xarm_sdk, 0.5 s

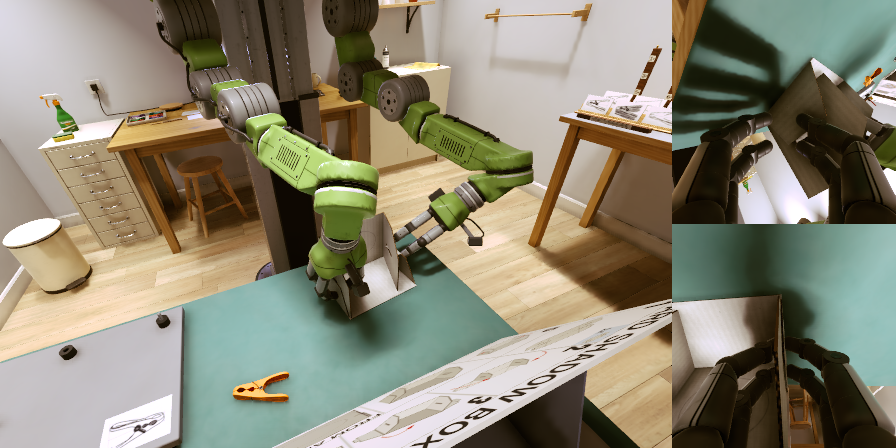R 567 -70 37, -31 -3 -95, 8 -100 0, 0, tips 18 -7 146, 18 6 146, -18 8 146, -18 -6 146. L 533 99 50, -19 -78 -59, 64 -56 53, 25, tips 18 20 146, 18 -21 146, -18 -21 147, -18 23 147. Base. Camera 975 -194 467, -78 27 -56, 37 93 -7
right.set_servo_cartesian([566.6, -70.1, 36.7, 179.9, 18.4, 4.4])
right.set_gripper_position(0)
right.move_thumb(17.9, -7.4, 146.2)
right.move_index(18.4, 6.2, 146.3)
right.move_middle(-18.4, 7.7, 146.0)
right.move_ring(-18.4, -6.0, 146.1)
left.set_servo_cartesian([533.1, 99.0, 49.6, 138.1, 37.3, 20.1])
left.set_gripper_position(171)
left.move_thumb(18.3, 20.4, 145.8)
left.move_index(18.4, -21.0, 146.4)
left.move_middle(-18.4, -20.8, 146.6)
left.move_ring(-18.4, 22.7, 147.2)
base.move(0.0, 0.0, 0.0)

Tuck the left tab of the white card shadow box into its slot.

right.set_servo_cartesian([566.6, -70.0, 37.1, 180.0, 18.5, 4.3])
right.move_thumb(18.9, 12.6, 134.2)
right.move_index(17.4, -25.8, 125.3)
right.move_middle(-19.4, -23.3, 126.0)
right.move_ring(-19.4, 23.0, 128.1)
left.set_servo_cartesian([539.5, 109.4, 50.9, 138.3, 38.0, 2.5])
left.set_gripper_position(181)
left.move_thumb(19.3, 22.0, 146.6)
left.move_index(18.4, -21.4, 146.0)
left.move_middle(-18.4, -21.3, 146.3)
left.move_ring(-18.4, 21.2, 146.2)
